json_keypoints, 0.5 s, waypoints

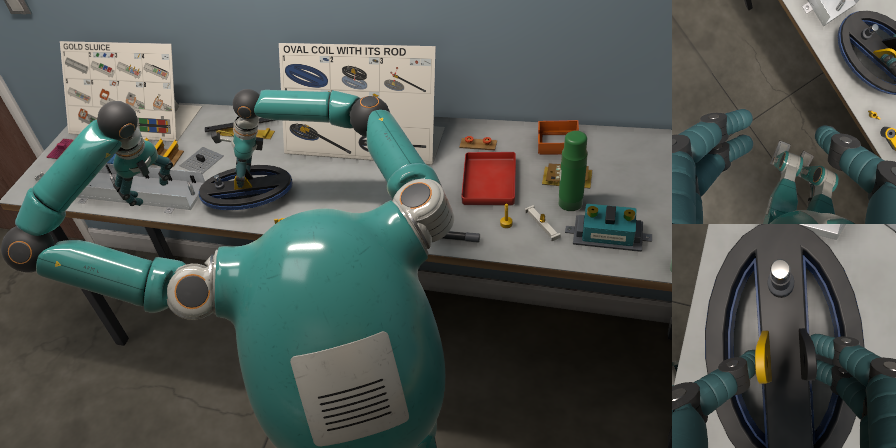R 577 129 77, 10 30 -95, 97 -24 2, 34, tips 0 -25 144, 12 27 146, -12 27 146. L 331 303 302, 30 7 -95, 39 -92 5, 50, tips 0 34 145, 12 -33 147, -12 -33 147. Base. Camera -909 -1 1234, 72 -4 -69, -21 -96 -16
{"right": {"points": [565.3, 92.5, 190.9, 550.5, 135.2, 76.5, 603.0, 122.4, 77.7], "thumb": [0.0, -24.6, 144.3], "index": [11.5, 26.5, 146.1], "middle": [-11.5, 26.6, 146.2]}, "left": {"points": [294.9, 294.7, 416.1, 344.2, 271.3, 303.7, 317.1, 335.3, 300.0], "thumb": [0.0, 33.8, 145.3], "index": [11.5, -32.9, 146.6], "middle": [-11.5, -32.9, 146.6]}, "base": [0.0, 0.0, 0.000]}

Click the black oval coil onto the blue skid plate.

{"right": {"points": [556.6, 99.3, 166.3, 545.8, 139.5, 52.1, 584.6, 133.5, 53.1], "thumb": [0.0, 5.0, 131.1], "index": [11.5, 0.8, 137.1], "middle": [-11.5, 0.9, 137.2]}, "left": {"points": [294.9, 294.9, 415.6, 344.2, 271.6, 303.2, 317.1, 335.4, 299.6], "thumb": [0.0, 34.4, 146.1], "index": [11.5, -32.6, 146.9], "middle": [-11.5, -32.6, 146.9]}}
